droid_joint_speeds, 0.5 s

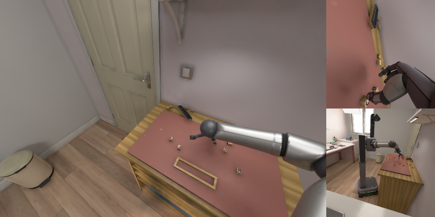R joints 117 57 52 115 -126 -84 73, 494 -277 933, -15 -42 -90, 94 -34 0, 31, tips 13 9 104, 13 69 105, 5 36 62, -9 34 56. Torso joints 760. Base. Head 0 40. Camera 136 -2 1442, 76 0 -64, 0 -100 0

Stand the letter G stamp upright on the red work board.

[-0.02, 0.08, -0.20, -0.15, -0.26, 0.14, -0.25, 0.62, 0.000, 0.000, 0.000, 0.000, 0.000, 0.000, 0.000, 0.000, 0.000, 0.000, 0.000, 0.000, -0.001, 0.000, 0.000, 0.000, 0.00, 0.00]
